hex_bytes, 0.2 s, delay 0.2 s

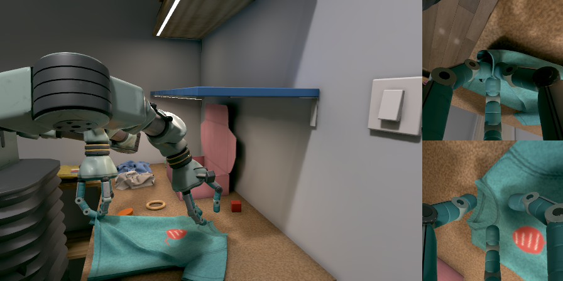R -13 304 644, 39 92 10, -89 40 -21, 42, tips 0 -29 147, 25 14 147, -25 15 147. L -286 304 633, 4 98 -21, 23 20 95, 2, tips 0 10 143, 8 -4 143, -7 -4 143. Base. Camera 385, 0 17 99, 100 -1 0

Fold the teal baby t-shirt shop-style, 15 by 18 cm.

800800800800800800B3880080080080080080080080080081480487D8337E1805F0F800800800800800800800800800800800800
